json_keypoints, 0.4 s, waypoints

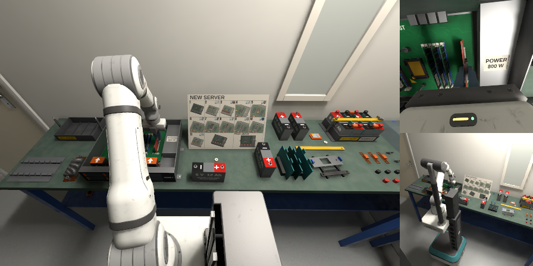R 155 -548 66, 0 0 -100, -100 1 0, 8. Base. Head -90 46. Camera -77 73 738, 0 -70 -72, -100 0 0
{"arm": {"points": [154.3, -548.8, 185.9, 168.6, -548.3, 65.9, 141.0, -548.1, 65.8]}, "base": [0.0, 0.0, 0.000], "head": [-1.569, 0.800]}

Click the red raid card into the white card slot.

{"arm": {"points": [154.3, -549.9, 176.7, 164.9, -549.3, 56.8, 144.5, -549.2, 56.7]}}
